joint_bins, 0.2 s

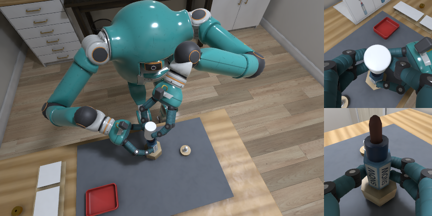R joints 43 60 4 128 -100 56 -97, 519 -154 922, 54 74 -41, 81 -59 0, 27, tips 0 -22 145, 12 22 146, -12 22 146. L joints 115 37 -48 106 -113 75 -54, 520 -145 1038, 43 -64 -64, -83 -56 0, 25, tips 0 22 145, 12 -21 146, -12 -20 146. Torso joints 346. Base. Camera 744 -187 1496, -52 18 -84, 35 94 -1

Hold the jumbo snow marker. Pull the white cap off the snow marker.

128 128 128 128 128 128 128 24 128 128 128 128 128 128 128 128 128 130 128 129 126 130 129 127 21 128 128 128 128 128 128 128 128 128 128 128 128 128
